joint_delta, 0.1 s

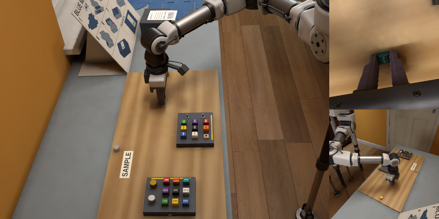R joints 69 87 -98 105 -95 83 -141, 710 -139 25, 0 0 -100, 4 100 0, 19. Torso joints 589. Base. Camera 570 855 885, 10 -73 -67, -99 -5 -9

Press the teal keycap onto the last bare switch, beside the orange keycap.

R500500500500501500500481 B500500500
